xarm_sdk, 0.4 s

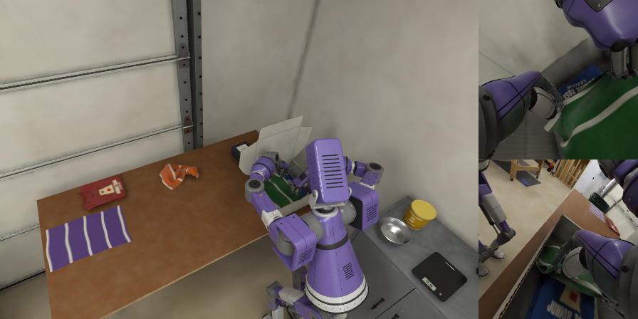R 387 -185 102, 0 0 -100, 0 100 0, 0, tips 13 47 121, 23 55 125, 3 56 126, -12 50 122. L 537 -179 102, 0 0 -100, 0 100 0, 0, tips 19 -49 121, 23 -59 126, 5 -48 121, -13 -51 122. Base. Camera -293 734 1390, 58 -41 -70, -51 -86 8
right.set_servo_cartesian([387.3, -185.5, 101.7, -179.8, 0.1, -179.8])
right.set_gripper_position(0)
right.move_thumb(13.0, 47.1, 121.3)
right.move_index(23.0, 54.9, 125.3)
right.move_middle(3.2, 56.3, 125.5)
right.move_ring(-12.4, 50.2, 121.9)
left.set_servo_cartesian([537.4, -178.6, 102.4, -179.9, 0.1, 179.9])
left.set_gripper_position(0)
left.move_thumb(19.2, -49.4, 120.6)
left.move_index(23.0, -59.5, 126.1)
left.move_middle(4.9, -47.8, 121.5)
left.move_ring(-12.8, -50.5, 122.0)
base.move(0.0, 0.0, 0.0)

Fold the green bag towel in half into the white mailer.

right.set_servo_cartesian([387.2, -212.6, 73.1, -179.7, 0.1, -179.9])
right.move_thumb(20.0, 77.0, 103.3)
right.move_index(19.1, 33.3, 114.8)
right.move_middle(4.7, 43.5, 119.2)
right.move_ring(-12.9, 50.5, 121.8)
left.set_servo_cartesian([537.3, -205.9, 72.7, -179.8, 0.3, 180.0])
left.move_thumb(20.6, -75.6, 104.2)
left.move_index(19.7, -34.0, 114.7)
left.move_middle(5.0, -44.7, 119.8)
left.move_ring(-12.8, -51.1, 122.0)
base.move(-0.1, 0.2, 0.0)
